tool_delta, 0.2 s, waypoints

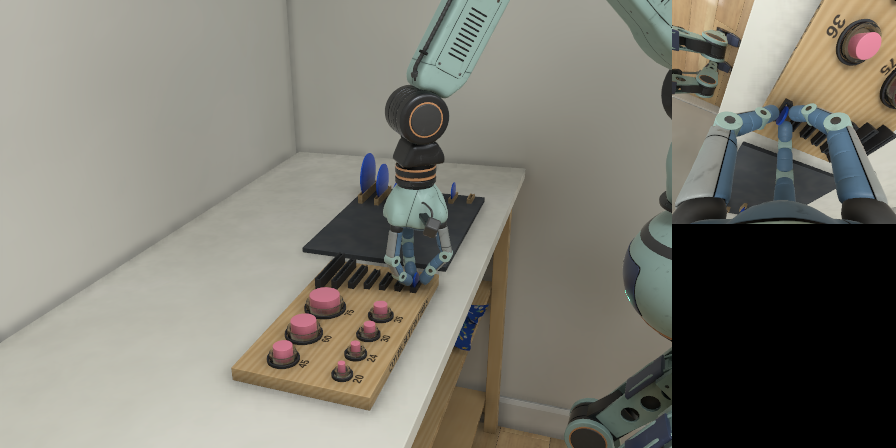R 103 460 908, 0 100 1, -93 -1 37, 13, tips 0 -15 146, 12 8 146, -11 8 146. Base. Camera 504, -2 38 93, 100 4 0

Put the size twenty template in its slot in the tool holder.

R500500491501500500504t500499500i501500500m496502500 B500500500
